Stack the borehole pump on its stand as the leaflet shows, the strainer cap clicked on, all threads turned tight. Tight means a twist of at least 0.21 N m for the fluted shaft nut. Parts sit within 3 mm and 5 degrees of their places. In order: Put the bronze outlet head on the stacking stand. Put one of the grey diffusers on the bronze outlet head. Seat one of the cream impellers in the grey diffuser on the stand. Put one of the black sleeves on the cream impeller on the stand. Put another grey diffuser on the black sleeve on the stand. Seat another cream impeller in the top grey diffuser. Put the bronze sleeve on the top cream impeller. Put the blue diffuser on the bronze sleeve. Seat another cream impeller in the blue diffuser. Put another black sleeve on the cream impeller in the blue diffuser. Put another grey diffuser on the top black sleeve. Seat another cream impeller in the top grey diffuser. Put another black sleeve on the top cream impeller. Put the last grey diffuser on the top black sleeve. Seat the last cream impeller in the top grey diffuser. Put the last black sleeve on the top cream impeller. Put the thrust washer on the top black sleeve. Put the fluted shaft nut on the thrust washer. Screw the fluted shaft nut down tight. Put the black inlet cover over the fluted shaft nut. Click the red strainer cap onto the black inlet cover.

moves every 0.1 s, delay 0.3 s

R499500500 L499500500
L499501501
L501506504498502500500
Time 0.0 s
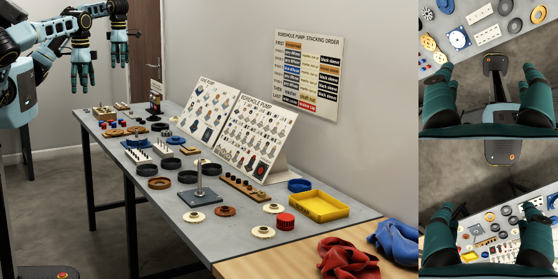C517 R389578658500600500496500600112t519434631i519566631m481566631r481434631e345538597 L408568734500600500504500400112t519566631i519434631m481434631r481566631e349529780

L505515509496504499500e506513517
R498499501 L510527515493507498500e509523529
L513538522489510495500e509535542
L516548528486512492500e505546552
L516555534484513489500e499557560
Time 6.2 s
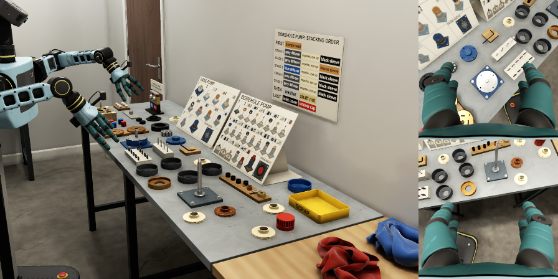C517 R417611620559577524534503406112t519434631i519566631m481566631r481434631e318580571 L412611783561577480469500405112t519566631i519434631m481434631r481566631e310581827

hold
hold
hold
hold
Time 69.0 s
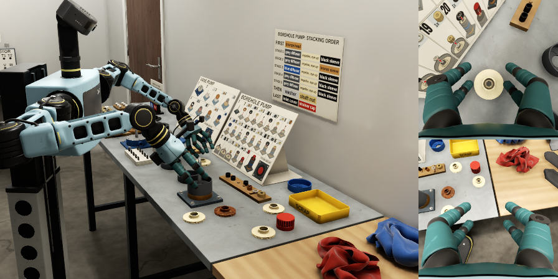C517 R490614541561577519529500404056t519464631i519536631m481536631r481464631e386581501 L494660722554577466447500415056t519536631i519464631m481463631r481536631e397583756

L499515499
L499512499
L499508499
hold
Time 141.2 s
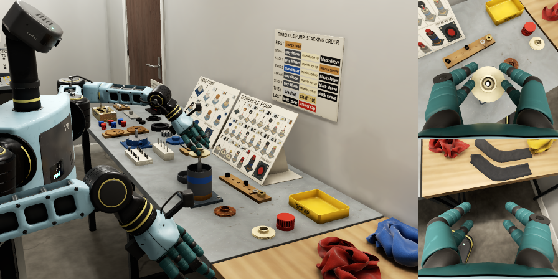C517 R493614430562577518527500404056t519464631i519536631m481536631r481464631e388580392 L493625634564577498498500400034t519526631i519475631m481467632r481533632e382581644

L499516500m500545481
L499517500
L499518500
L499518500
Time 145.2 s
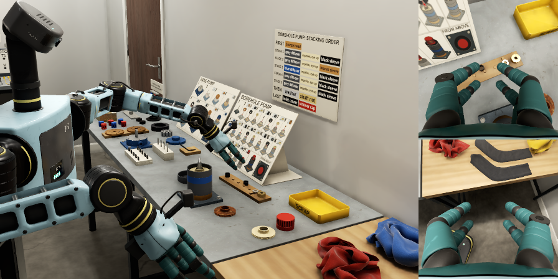C517 R493614430562577518527500404056t519464631i519536631m481536631r481464631e388580392 L528648653563577510516499401028t519522631i519478631m481478631r481522631e419585645

L509510506
hold
hold
hold
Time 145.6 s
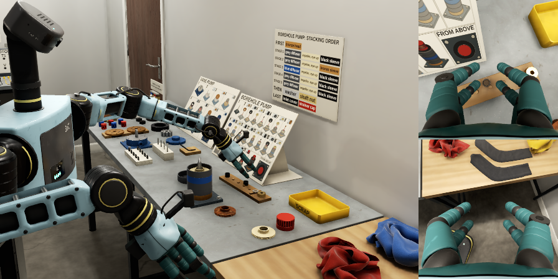C517 R493614430562577518527500404056t519464631i519536631m481536631r481464631e388580392 L536656657563577513521500402028t519522631i519478631m481478631r481522631e429589641

hold
L499509501
L498517501
L498520501
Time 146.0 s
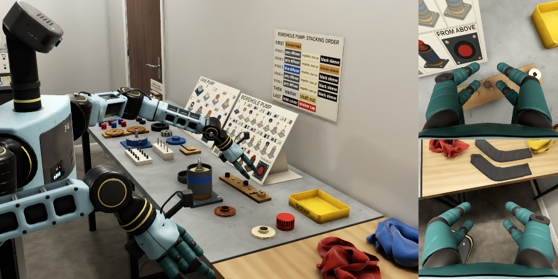C517 R493614430562577518527500404056t519464631i519536631m481536631r481464631e388580392 L536657658563577514521500402028t519522631i519478631m481478631r481522631e429589641

L498517501
L499511500
L499505500
hold
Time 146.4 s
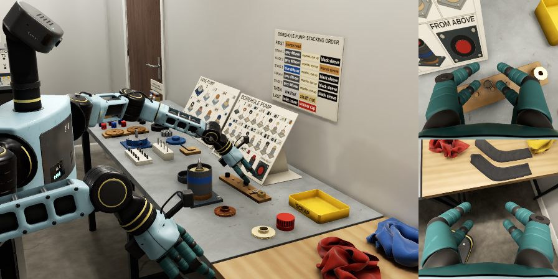C517 R493614430562577518527500404056t519464631i519536631m481536631r481464631e388580392 L536662658563577514521500402028t519522631i519478631m481478631r481522631e431591640

hold
hold
Lm500510499r500490499
Lm500512498r500487498
Lm500512497r500487497
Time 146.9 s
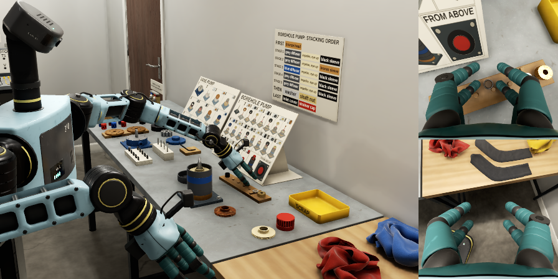C517 R493614430562577518527500404056t519464631i519536631m481536631r481464631e388580392 L536664658563577514521500402028t519522631i519478631m481478631r481522631e431591639

Lm500512497r500487496
Lm500513496r500486495
hold
Lm500513495
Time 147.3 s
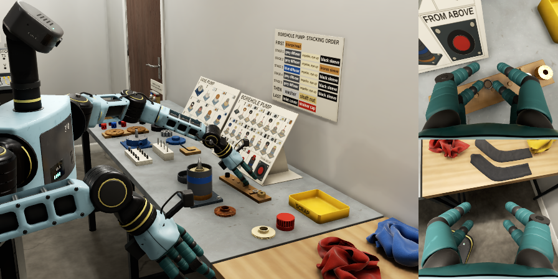C517 R493614430562577518527500404056t519464631i519536631m481536631r481464631e388580392 L536664658563577514521500402028t519522631i519478631m481484631r481515631e431591639

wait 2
L499491500
L498482499
L492470496500502500500
L483461491500503500500
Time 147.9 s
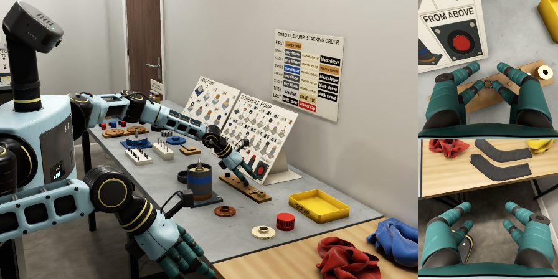C517 R493614430562577518527500404056t519464631i519536631m481536631r481464631e388580392 L536663658563577514521500402028t519522631i519478631m481484631r481514631e431591639

L471456484500505500500
L460454477500507500500
L452454473500509500500
L449454471499509500500
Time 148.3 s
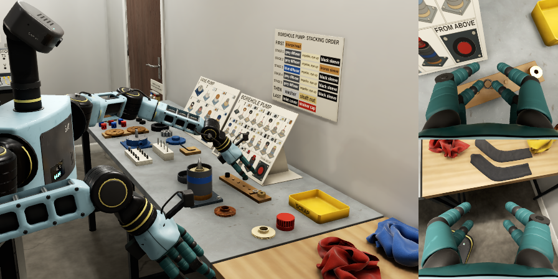C517 R493614430562577518527500404056t519464631i519536631m481536631r481464631e388580392 L532653656563577512519500402028t519522631i519478631m481484631r481514631e424587643

L448455470499510500500e443490507
L447456469499510500500e444493503
L446459468500510500500e445496498
L447463469500510501500e448496495
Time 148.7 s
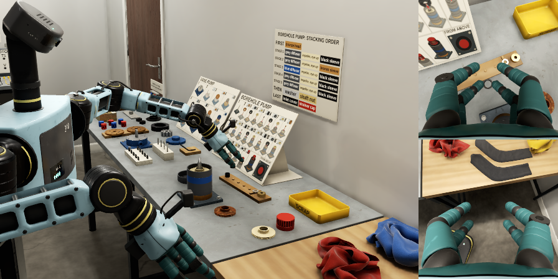C517 R493614430562577518527500404056t519464631i519536631m481536631r481464631e388581392 L517638647564576507510500400028t519522631i519478631m481484631r481514631e406582647

L451474471499509501500e454498493
L458485475499508501500e462498492
L471494483e474500494
hold
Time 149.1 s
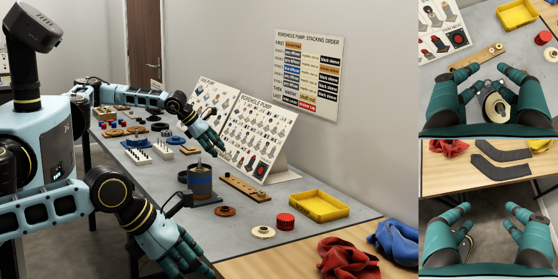C517 R493614430562577518527500404056t519464631i519536631m481536631r481464631e388581392 L502627639565576501501501400028t519522631i519478631m481484631r481514631e389581646

hold
hold
hold
hold
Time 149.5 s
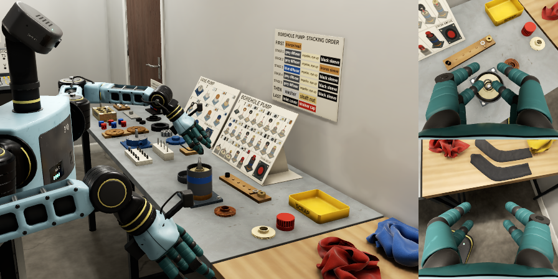C517 R493614430562577518527500404056t519464631i519536631m481536631r481464631e388581392 L494625634564577497496500400028t519522631i519478631m481484631r481514631e382581644

L497505499
L497511499
L497516499
L497517500
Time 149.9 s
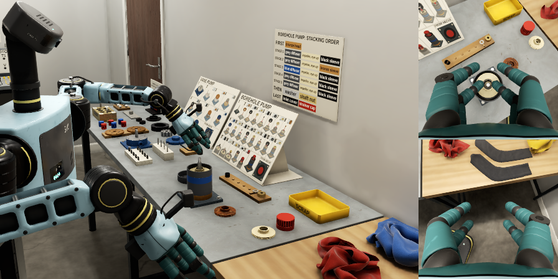C517 R493614430562577518527500404056t519464631i519536631m481536631r481464631e388581392 L493625634564577497495500400028t519522631i519478631m481484631r481514631e382581644

L498517500
L498517500
L499518500
L499518500
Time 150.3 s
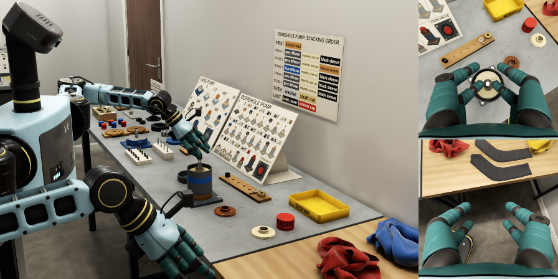C517 R493614430562577518527500404056t519464631i519536631m481536631r481464631e388581392 L493630633564577497495500400028t519522631i519478631m481484631r481514631e382581644

L499516500
L499513500
L498509500
hold
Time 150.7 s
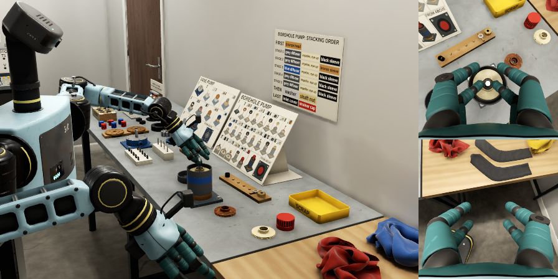C517 R493614430562577518527500404056t519464631i519536631m481536631r481464631e388581392 L493636633564577497495500400028t519522631i519478631m481484631r481514631e383580645

hold
hold
hold
Lm500491500r500509500
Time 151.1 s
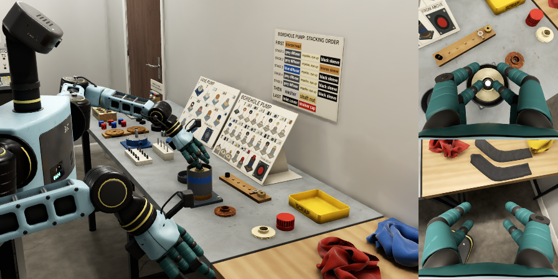C517 R493614430562577518527500404056t519464631i519536631m481536631r481464631e388581392 L493639633564577497495500400028t519522631i519478631m481484631r481514631e383580645

Lm500491499r500508499
Lr500507498
Lm500494500r500507500
Lm500499501r500503501
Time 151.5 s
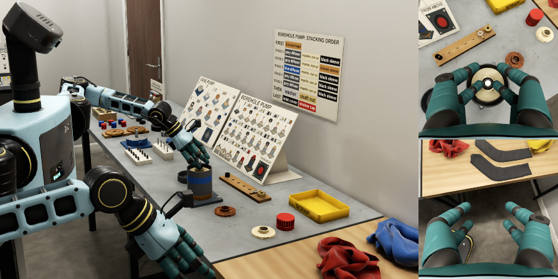C517 R493614430562577518527500404056t519464631i519536631m481536631r481464631e388581392 L493639634564577497495500400028t519522631i519478631m481480631r481519630e383580645

Lm500501501r500501502
Lr500499501
Lm500502500
hold
hold
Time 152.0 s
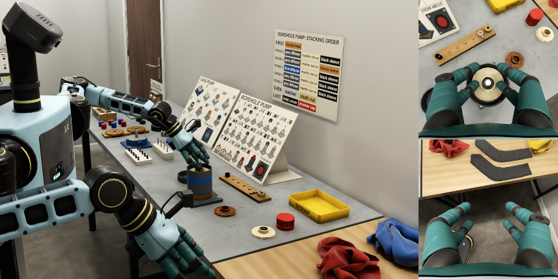C517 R493614430562577518527500404056t519464631i519536631m481536631r481464631e388581392 L493639634564577497495500400028t519522631i519478631m481477631r481523631e383580645

L499487500t500512500i500487500m500488500r500512500
L499474502t500524500i500475500m500476500r500524500e494504499
L497463509t500534500i500466500m500466500r500534500
L495460517500499500500
L492466528r500516499
L490476537500498500500
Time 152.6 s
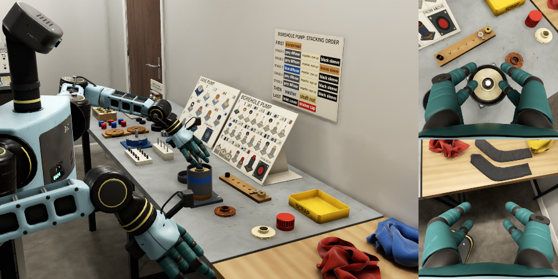C517 R493614430562577518527500404056t519464631i519536631m481536631r481464631e388581392 L493634634564577497495500400058t519538632i519463631m481463632r481537632e382581644

L489490544500497500500i500497500
L488503547
L489515546500497499500e493503498
L489524544e496506500
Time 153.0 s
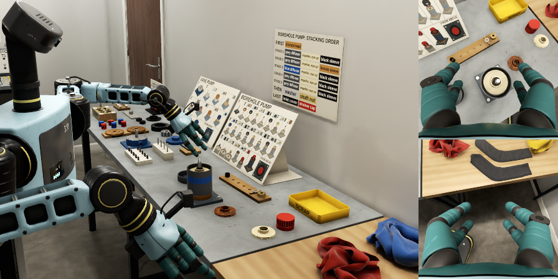C517 R493614430562577518527500404056t519464631i519536631m481536631r481464631e388581392 L491624643564577498497500400099t519558631i519443631m481443631r481557631e379581643

L489530540501497500500e499505501
L490535536501497500500e502505501
Re500501500 L491539533e504506501
L492542530501498500500e507507502
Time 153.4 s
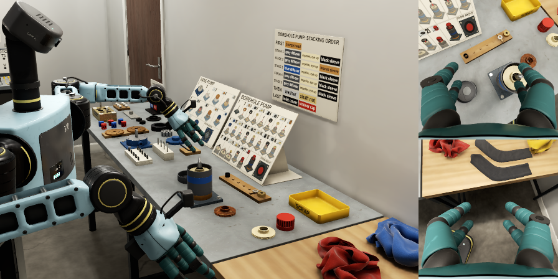C517 R493614430562577518527500404056t519464631i519536631m481536631r481464631e388581392 L488629657564576499499499400100t519558631i519442631m481442631r481558631e377582643

L492543528501498500500e510509503
L492544526501498500500
L492542524
L493537521501498500500
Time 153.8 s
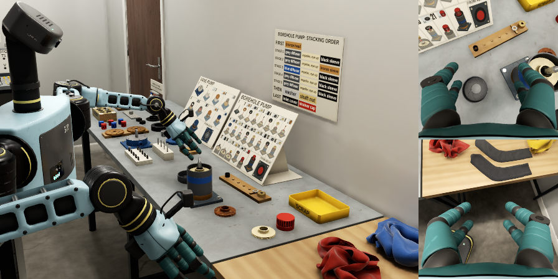C517 R493614430562577518527500404056t519464631i519536631m481536631r481464631e388581392 L485642668564577501501499400100t519558631i519442631m481442631r481558631e379584644

L495525514
hold
hold
L499501500
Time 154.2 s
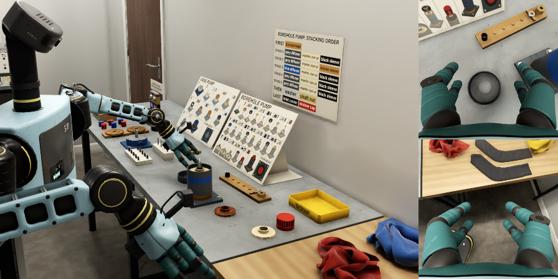C517 R493614431562577518527500404056t519464631i519536631m481536631r481464631e388580392 L483655675564576502503500400100t519558631i519442631m481442631r481558631e382587644

hold
hold
L497507499
L496514498
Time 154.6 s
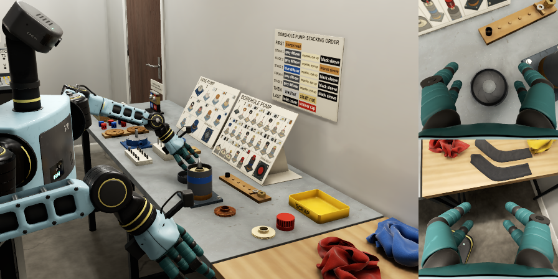C517 R493614430562577518527500404056t519464631i519536631m481536631r481464631e388580392 L483657677564577503504500400100t519558631i519442631m481442631r481558631e383587645

L496518498
L497518499
L498515500
L498513500
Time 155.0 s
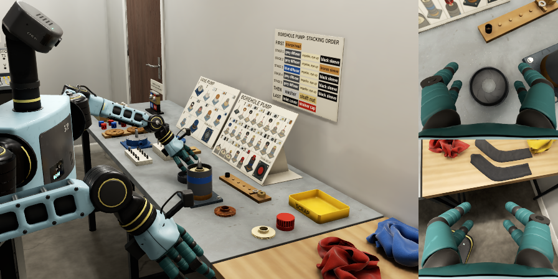C517 R493614430562577518527500404056t519464631i519536631m481536631r481464631e388580392 L482660676564577503504500400100t519558631i519442631m481442631r481558631e384588645

hold
L499504499
hold
hold
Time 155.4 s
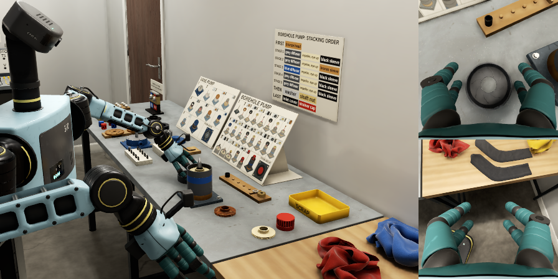C517 R493614431562577518527500404056t519464631i519536631m481536631r481464631e388580392 L482665676564576503504500400100t519558631i519442631m481442631r481558631e385589645

hold
Lm500506500r500493500
Lm500516502r500483502
Lm500518502r500483502
Lm500517501r500483501
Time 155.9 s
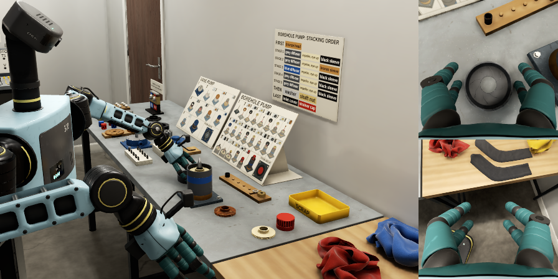C517 R493614430562577518527500404056t519464631i519536631m481536631r481464631e388580392 L482666676564577503504500400100t519558631i519442631m481443631r481557631e385589645

Lm500517501r500483501
Lm500517501
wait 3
L499491500
L499481499
L501466493500501500500
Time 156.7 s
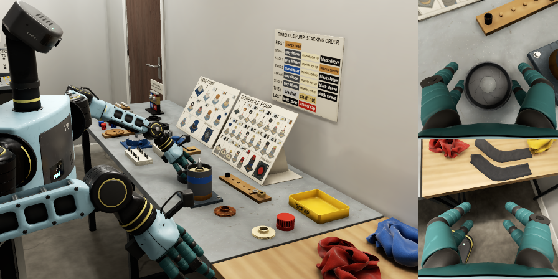C517 R493614430562577518527500404056t519464631i519536631m481536631r481464631e388580392 L482665676564577503504500400100t519558631i519442631m481450632r481549632e385589645

L503454486500502500500e484492496
L505445476500503500500
L508440467500504500500
L509439460500505500500
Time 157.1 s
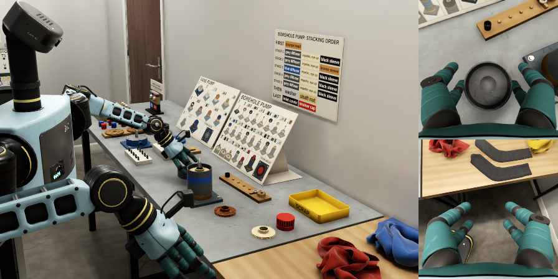C517 R493614431562577518527500404056t519464631i519536631m481536631r481464631e388580392 L483657675564577502503500400100t519558631i519442631m481450632r481549632e382586644

L511439456500505500500
L512441452500506500500e494494498
L513445449499506500500
L514456443499507500500
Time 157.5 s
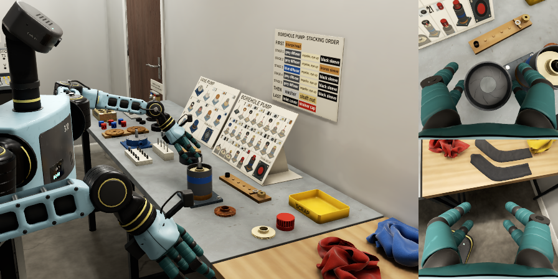C517 R493614430562577518527500404056t519464631i519536631m481536631r481464631e388580392 L485638663564577500499500400100t519558631i519442631m481450632r481549632e378583643

L515470440499508500500
L514487443500507500500
L512499451500506499500
L507504467
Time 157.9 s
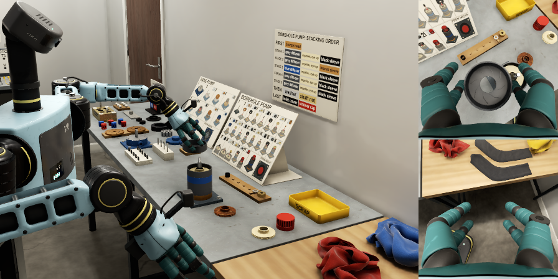C517 R493614430562577518527500404056t519464631i519536631m481536631r481464631e388581392 L490624646564577495492500400100t519558631i519442631m481450632r481549632e379581643

L503503482499503499500
hold
hold
hold
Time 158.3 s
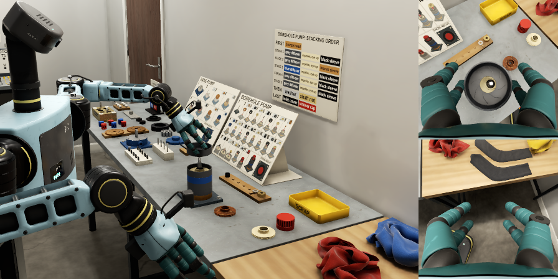C517 R493614430562577518527500404056t519464631i519536631m481536631r481464631e388581392 L493624634564577492487501401100t519558631i519442631m481450632r481549632e382580644

hold
L499511500e500504501
L498522500
L498530500
L498531500
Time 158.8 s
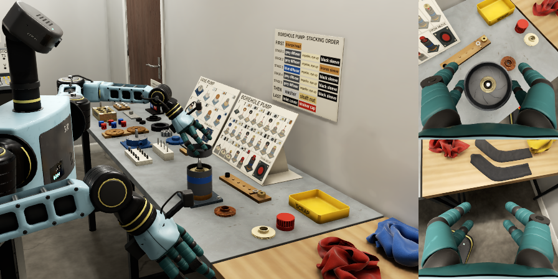C517 R493614430562577518527500404056t519464631i519536631m481536631r481464631e388581392 L493624633564576491486500401100t519558631i519442631m481450632r481549632e382580644

L499526499
L499519499
L499511499
hold
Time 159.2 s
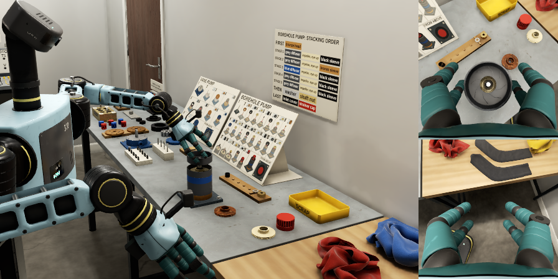C517 R493614430562577518527500404056t519464631i519536631m481536631r481464631e388580392 L493633633564576491486500401100t519558631i519442631m481450632r481549632e383581645

L498502500
hold
hold
hold
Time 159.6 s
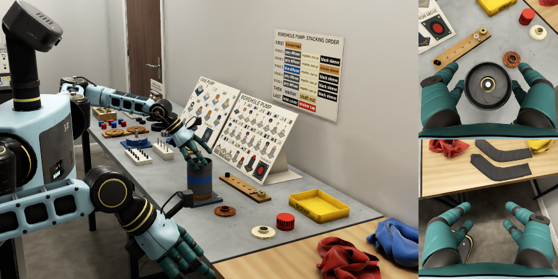C517 R493614430562577518527500404056t519464631i519536631m481536631r481464631e388580392 L493637633564576491486500401100t519558631i519442631m481450632r481549632e383580645

Lm500496501r500504501
Lm500498501r500502501
hold
Lm500497501r500504501
Lm500494500r500505500
Lm500492499r500507499
Lm500491498r500508498
Lr500507498
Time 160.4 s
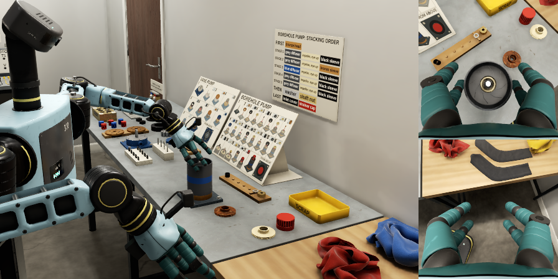C517 R493614430562577518527500404056t519464631i519536631m481536631r481464631e388580392 L493637633564577491486500401100t519558631i519442631m481447634r481553634e383580645

hold
Lm500498499
hold
hold
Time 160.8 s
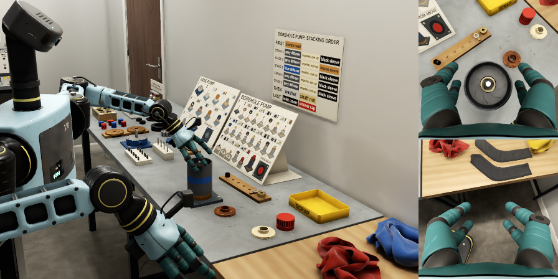C517 R493614430562577518527500404056t519464631i519536631m481536631r481464631e388580392 L493637633564577491486500401100t519558631i519442631m481437632r481562631e383580645

L500487499t500488500i500512500m500510500r500489500
L502475496m500511500
L512470483500499500500t500489500i500511500m500511500r500489500
L524474468t500489500i500511500m500510499r500490499
L535486455500498500500t500490500i500511500m500510499r500490499
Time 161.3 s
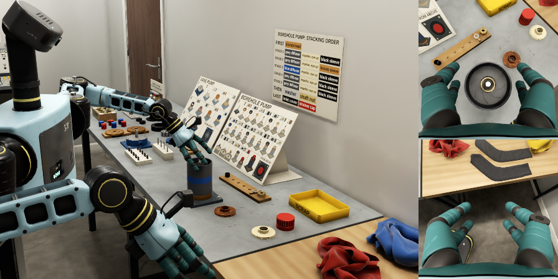C517 R493614430562577518527500404056t519464631i519536631m481536631r481464631e388580392 L494633633564577491486500401081t519548631i519451631m481445632r481554632e383580645

L541500448500498500500t500496500i500504500m500510500r500489500
L543512445500498500500t500496500i500504500m500511500r500490500
L542520445500498499500i500503500m500505500r500495500
L540526446500498499500m500504500r500495500
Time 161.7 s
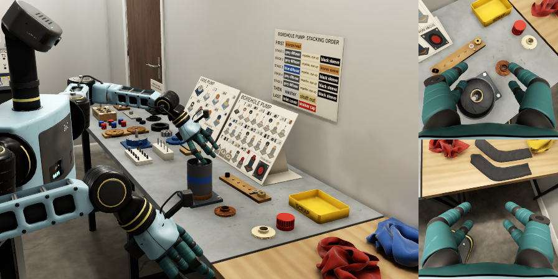C517 R493614430562577518527500404056t519464631i519536631m481536631r481464631e388580392 L503629621563577492488500401062t519539631i519460631m481455631r481544631e395580647

L539530447500498499500t500497500i500505500m500504500r500495500
L539533448500498499500t500490498i500515498m500515498r500485498
L539534448500498499500t500500499i500501500m500502500r500499500
L539535448500498499500t500503500
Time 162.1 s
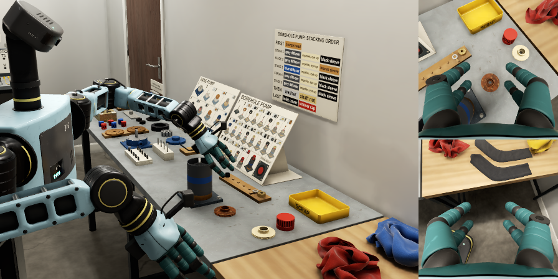C517 R493614430562577518527500404056t519464631i519536631m481536631r481464631e388580392 L516636605563577494490500400057t519536631i519463631m481461631r481537631e415583646

L539535448500498499500
L538535449500498500500i500496500e556518462
L537534451r500502500
L532530457500499499500
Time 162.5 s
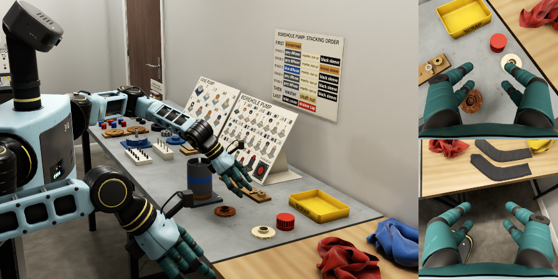C517 R493614430562577518527500404056t519464631i519536631m481536631r481464631e388580392 L530647588564577495493500400054t519536631i519465631m481465631r481535631e435589637

L526524465500499499500
L516516477
hold
hold
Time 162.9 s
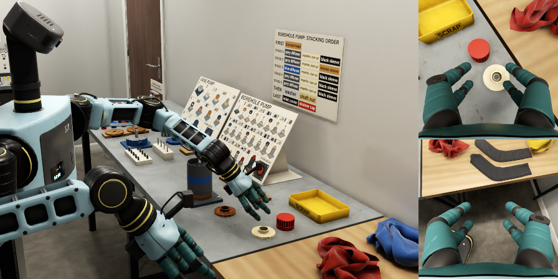C517 R493614430562577518527500404056t519464631i519536631m481536631r481464631e388581392 L541657574564577496494500400057t519536631i519463631m481464631r481536631e450594625

hold
L500500501
hold
L500501501500499500500
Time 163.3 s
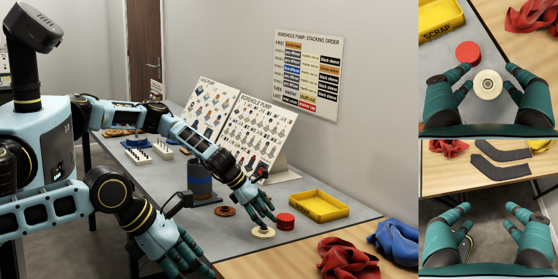C517 R493614430562577518527500404056t519464631i519536631m481536631r481464631e388581392 L543659571564577497495500400057t519537631i519463631m481464631r481536631e452596622

L499505501500497500500
L499511501500494500500
L499515500500493500500
L499517500500493500500
L499516501
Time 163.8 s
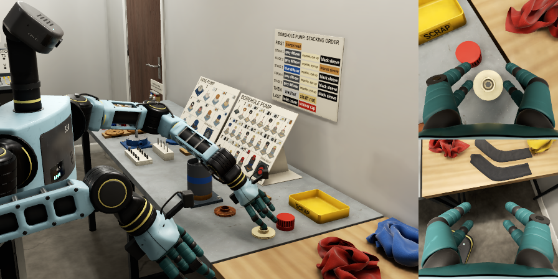C517 R493614430562577518527500404056t519464631i519536631m481536631r481464631e388581392 L543660571564577498496500400057t519537631i519463631m481464631r481536631e453597621

L499513500
L498509501
hold
L499502501
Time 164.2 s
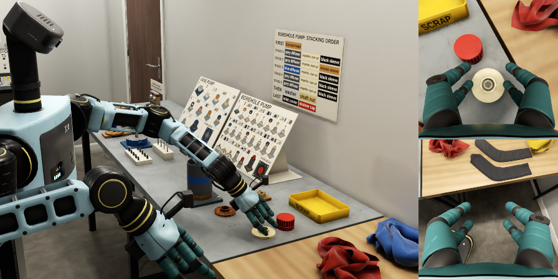C517 R493614430562577518527500404056t519464631i519536631m481536631r481464631e388581392 L543665571564577502503500400057t519537631i519463631m481464631r481536631e454599619

hold
hold
L499499501t500494500i500506500m500506500r500494500
L499496501t500497500i500504500m500504500r500496500
